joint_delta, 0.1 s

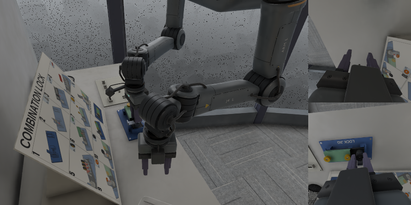R joints 0 -4 -38 95 -25 -97 -123, 321 42 69, -1 1 -100, -10 99 1, 22. L joints -14 3 3 114 18 -101 51, 347 300 90, 0 0 -100, 95 -32 0, 49. Torso joints 562. Base. Camera 495 633 595, -31 -74 -60, -93 37 2

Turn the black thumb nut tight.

R502512475507585504646492 B500500500
